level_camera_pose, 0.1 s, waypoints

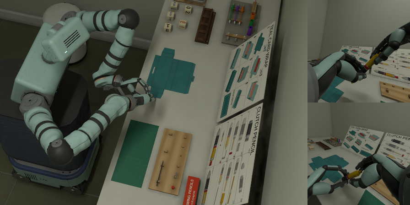R -3 1617 1050, 7 80 60, 99 -10 1, 30, tips 13 18 104, 17 60 105, 3 60 105. L -1 1657 1087, 66 38 -65, -74 49 -47, 10, tips 13 -27 105, 18 -50 105, 3 -49 105. Base. Camera 1777, 2 84 54, 100 -2 0
R499904513507580560599490501030t500500500i500500500m500500500 L500914522566538435426549453010t500500500i500500500m500500500 B500500500

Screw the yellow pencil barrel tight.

R500904513507580560599490501028t500503500i500498500m501498500 L500914522566537435426548452000t502479492i499512495m501510495
